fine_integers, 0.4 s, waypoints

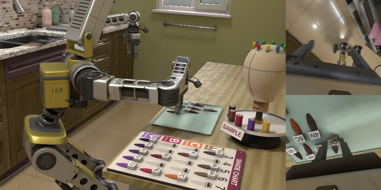R 464 -163 30, 0 0 -100, -66 -75 0, 37. L 405 343 180, 0 0 -100, 0 -100 0, 110. Base. Camera -238 -1503 568, 35 89 -31, 94 -35 5
46366,-16334,2976,-29336,11107,-16,3719,40537,34311,17984,-31413,-2,-4,11000,0,0,0

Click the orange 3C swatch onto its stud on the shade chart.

46325,-16352,2355,-29305,11120,-53,3719,40533,34307,17986,-31412,-3,-4,11000,-1,2,-2
